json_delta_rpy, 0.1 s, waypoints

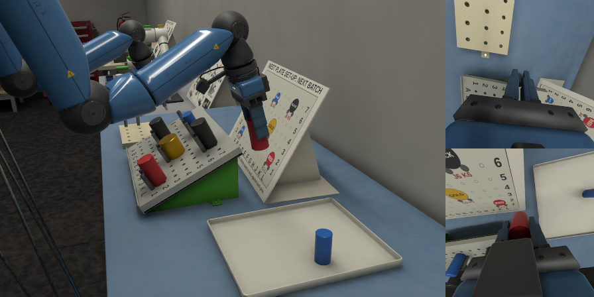R 546 -277 183, 24 -9 -97, -35 -94 0, 39. L 562 204 162, 37 8 -92, 89 -32 33, 11. Base. Camera -27 -945 474, 54 76 -36, 81 -59 -4

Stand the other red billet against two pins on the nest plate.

{"right": {"position": {"x": 22.2, "y": 87.4, "z": 18.2}, "rotation": {"roll": -1.1, "pitch": -2.7, "yaw": 0.0}, "grip": 0.31}, "left": {"position": {"x": -18.1, "y": -83.4, "z": 21.6}, "rotation": {"roll": -1.5, "pitch": -3.7, "yaw": 0.0}, "grip": 0.00}, "base": {"forward": 0.3, "left": 0.3, "turn_left": 0.0}}
